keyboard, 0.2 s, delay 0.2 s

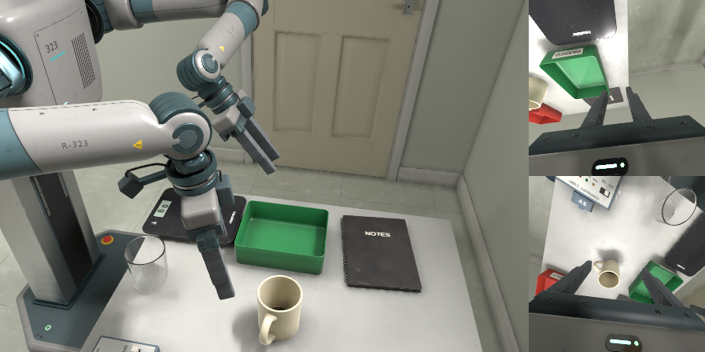R -67 521 469, 16 99 3, -16 -1 99, 117. L 18 549 792, 59 80 -11, 18 -1 98, 43. Camera 700, 0 60 80, 100 0 0

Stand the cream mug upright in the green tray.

R> d18 f10 q2 x3 L> f13 s9 k1 l3 x3
